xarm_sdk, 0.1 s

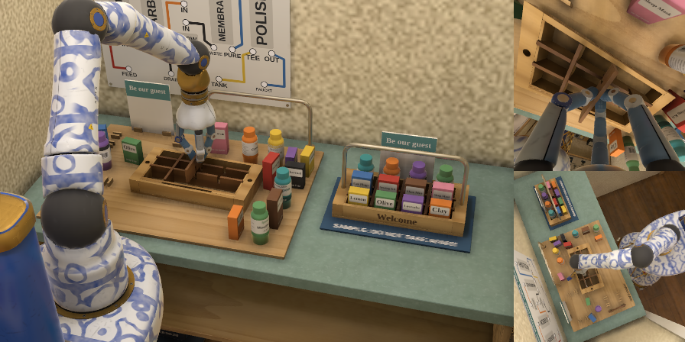R 534 -40 87, -2 3 -100, -5 -100 -3, 1, tips 0 -10 147, 5 5 145, -6 5 145. Base. Camera -830 -599 1091, 78 24 -58, 27 -96 -3
arm.set_servo_cartesian([534.4, -40.5, 86.6, -178.5, 1.2, -2.8])
arm.set_gripper_position(6)
arm.move_thumb(0.0, -10.5, 146.7)
arm.move_index(4.9, 5.5, 145.2)
arm.move_middle(-5.6, 5.4, 145.0)
base.move(0.0, 0.0, 0.0)

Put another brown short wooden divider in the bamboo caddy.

arm.set_servo_cartesian([533.7, -39.8, 85.1, -178.5, 1.2, -2.8])
arm.set_gripper_position(129)
arm.move_thumb(0.0, 13.3, 131.8)
arm.move_index(-18.8, -11.0, 124.2)
arm.move_middle(18.3, -11.0, 124.9)
